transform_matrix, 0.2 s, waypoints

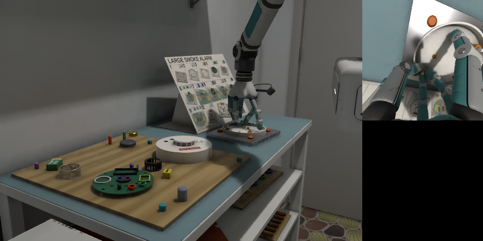R 442 -528 37, 0 0 -100, 81 58 0, 9, tips 0 -12 146, 89 -29 145, 8 11 146, -6 10 147, -89 -29 145. Base. Camera 187 655 326, 38 -90 -23, -92 -39 0
matrix: -0.581 0.814 0.002 0.442 0.814 0.581 0.002 -0.528 0.000 0.003 -1.000 0.037; gripper: 0.009; thumb: 0.000 -0.012 0.146; index: 0.089 -0.029 0.145; middle: 0.008 0.011 0.146; ring: -0.006 0.010 0.147; little: -0.089 -0.029 0.145
base: 0.000 0.000 0.000

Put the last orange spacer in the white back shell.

matrix: -0.580 0.814 0.001 0.442 0.814 0.580 0.002 -0.528 0.001 0.002 -1.000 0.036; gripper: 0.000; thumb: 0.000 -0.008 0.144; middle: 0.006 0.008 0.144; ring: -0.005 0.007 0.145
